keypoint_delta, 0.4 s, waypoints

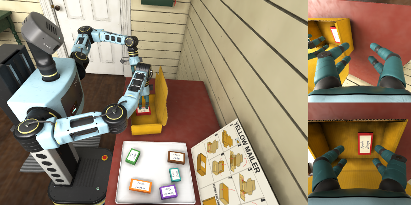R -12 699 720, 1 100 0, -14 0 99, 67, tips 18 -42 131, 19 42 131, -19 42 131, -19 -42 131. L -60 674 927, 19 91 -38, -8 40 91, 46, tips 18 31 131, 19 -31 131, -19 -31 131, -19 31 131. Base. Camera 1594, 5 69 72, 100 -8 0

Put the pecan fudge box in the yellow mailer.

R514495345499499492498499505t500497500i500503500m500503500r500497500 L501499498500503504500499496t500499500i500500500m500500500r500500500 B500500500
